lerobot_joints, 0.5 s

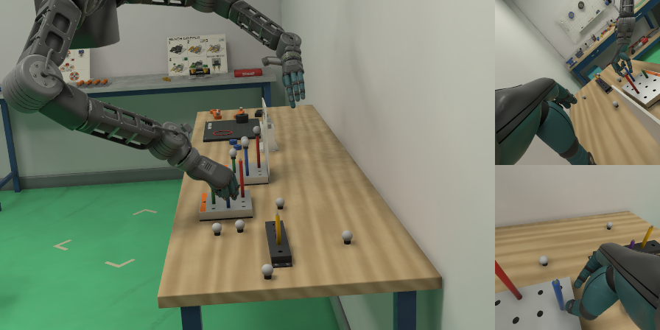R joints -25 55 -27 113 -11 -31 112, 370 -276 70, 21 50 -84, 86 -50 -8, 13, tips 15 26 124, 15 65 126, 7 43 70, -10 41 61. L joints 86 30 -120 69 -7 43 71, 583 61 243, 7 -35 -93, 7 94 -34, 96, tips 15 12 123, 21 -106 124, 4 -106 125, -13 -107 122. Torso joints 553. Camera 398 -1870 585, 2 96 -27, 100 -3 -6
{"right_j1.pos": -24.5, "right_j2.pos": 54.9, "right_j3.pos": -26.5, "right_j4.pos": 112.9, "right_j5.pos": -10.6, "right_j6.pos": -31.1, "right_j7.pos": 111.7, "right_grip.pos": 14, "right_thumb_x.pos": 14.9, "right_thumb_y.pos": 26.3, "right_thumb_z.pos": 124.3, "right_index_x.pos": 14.8, "right_index_y.pos": 65.2, "right_index_z.pos": 126.1, "right_middle_x.pos": 6.7, "right_middle_y.pos": 43.5, "right_middle_z.pos": 69.7, "right_ring_x.pos": -10.1, "right_ring_y.pos": 40.5, "right_ring_z.pos": 61.5, "left_j1.pos": 86.0, "left_j2.pos": 30.0, "left_j3.pos": -120.4, "left_j4.pos": 69.3, "left_j5.pos": -6.8, "left_j6.pos": 42.8, "left_j7.pos": 71.1, "left_grip.pos": 100, "left_thumb_x.pos": 15.0, "left_thumb_y.pos": 12.0, "left_thumb_z.pos": 123.1, "left_index_x.pos": 21.1, "left_index_y.pos": -105.7, "left_index_z.pos": 124.2, "left_middle_x.pos": 4.0, "left_middle_y.pos": -106.2, "left_middle_z.pos": 125.3, "left_ring_x.pos": -12.5, "left_ring_y.pos": -106.9, "left_ring_z.pos": 121.6, "t1.pos": 552.6}

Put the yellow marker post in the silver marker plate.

{"right_j1.pos": -30.3, "right_j2.pos": 55.5, "right_j3.pos": -13.4, "right_j4.pos": 111.5, "right_j5.pos": -9.4, "right_j6.pos": -39.2, "right_j7.pos": 122.3, "right_grip.pos": 11, "right_thumb_x.pos": 15.0, "right_thumb_y.pos": 28.0, "right_thumb_z.pos": 124.8, "right_index_x.pos": 15.3, "right_index_y.pos": 65.8, "right_index_z.pos": 125.5, "right_middle_x.pos": 5.7, "right_middle_y.pos": 43.5, "right_middle_z.pos": 73.4, "right_ring_x.pos": -10.1, "right_ring_y.pos": 40.5, "right_ring_z.pos": 65.5, "left_j1.pos": 86.1, "left_j2.pos": 30.1, "left_j3.pos": -120.4, "left_j4.pos": 69.4, "left_j5.pos": -6.8, "left_j6.pos": 42.8, "left_j7.pos": 71.1, "left_grip.pos": 100, "left_thumb_x.pos": 15.0, "left_thumb_y.pos": 12.0, "left_thumb_z.pos": 123.1, "left_index_x.pos": 21.1, "left_index_y.pos": -105.7, "left_index_z.pos": 124.2, "left_middle_x.pos": 4.0, "left_middle_y.pos": -106.2, "left_middle_z.pos": 125.3, "left_ring_x.pos": -12.5, "left_ring_y.pos": -106.9, "left_ring_z.pos": 121.6, "t1.pos": 551.9}
